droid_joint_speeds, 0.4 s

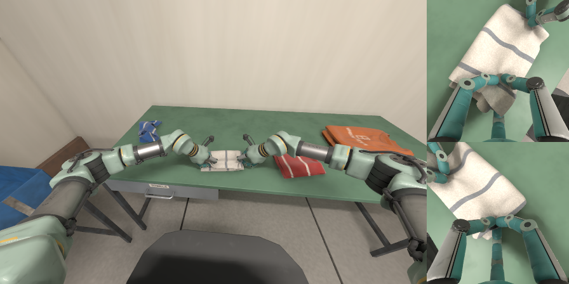R joints 80 36 -97 90 -114 48 -67, 616 -95 841, 36 47 -81, 43 -85 -30, 4, tips 0 -13 143, 7 0 141, -10 3 142. L joints 68 34 -80 96 -130 62 -67, 591 59 840, 36 -47 -81, -44 -85 30, 7, tips 0 15 144, 8 -2 142, -11 -4 143. Torso joints 334. Base. Head 5 40. Camera 112 7 1378, 76 7 -65, 9 -100 0

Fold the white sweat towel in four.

[0.03, -0.02, -0.01, -0.03, 0.06, 0.04, -0.09, 0.69, 0.000, -0.064, 0.021, 0.072, 0.043, 0.032, -0.076, 0.043, 0.033, 0.05, -0.01, -0.02, -0.04, 0.07, 0.04, -0.09, 0.68, 0.000, 0.065, 0.021, 0.077, -0.045, 0.031, -0.077, -0.046, 0.032, 0.000, 0.000, 0.000, 0.000, 0.00, 0.00]
